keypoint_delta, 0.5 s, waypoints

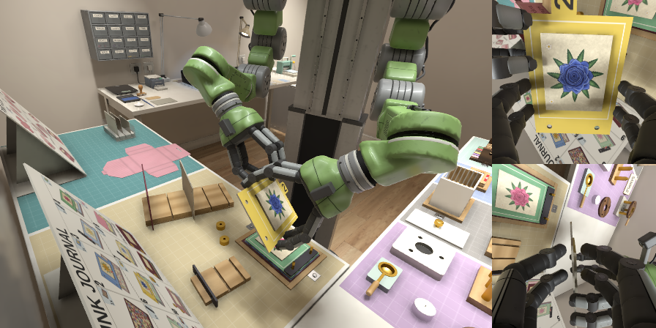R 59 287 462, 54 69 -48, 68 -69 -23, 16, tips 18 -16 147, 18 16 146, -18 16 147, -18 -16 146. L 57 307 381, -70 67 25, 52 72 -47, 104, tips 19 61 147, 18 -59 147, -18 -60 147, -18 60 146. Base. Camera 518, 2 49 87, 100 -5 0

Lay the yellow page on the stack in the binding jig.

R490487509496502502502496499t500499499i500500500m500500500r500500500 L502504499493489506508511492t500496501i500509502m500507501r500490501 B500500500
